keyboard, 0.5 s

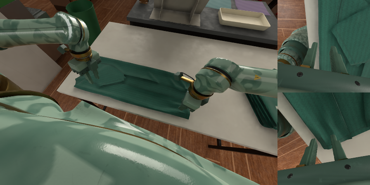R 203 408 138, 0 100 -4, 54 4 84, 31. L -219 376 259, -7 98 -17, 48 18 86, 29. Base. Head 24 64. Camera 488, 0 90 44, 100 0 0

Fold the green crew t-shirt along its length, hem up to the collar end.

R> d6 f2 s2 i1 e14 l1 L> d81 r13 w37 i4 e10 l3 z3
